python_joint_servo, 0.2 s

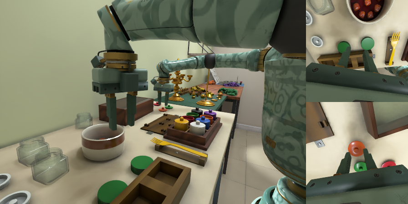R joints 101 48 -101 78 122 -96 -9, 575 -342 49, 0 0 -100, 93 -38 0, 34. L joints 103 35 -88 72 130 -116 35, 602 245 136, 0 0 -100, -66 -75 0, 34. Torso joints 275. Base. Camera 473 568 265, 17 -96 -22, -98 -18 3
right.servo_j([1.767, 0.843, -1.757, 1.359, 2.130, -1.684, -0.160])
right.gripper.move(0.034)
left.servo_j([1.804, 0.607, -1.530, 1.257, 2.270, -2.031, 0.614])
left.gripper.move(0.034)
torso.move(0.275)
base.move(0.000, 0.000, 0.000)

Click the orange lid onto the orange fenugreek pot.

right.servo_j([1.753, 0.841, -1.756, 1.360, 2.114, -1.668, -0.163])
left.servo_j([1.803, 0.606, -1.530, 1.256, 2.271, -2.032, 0.614])
base.move(0.000, 0.000, 0.001)
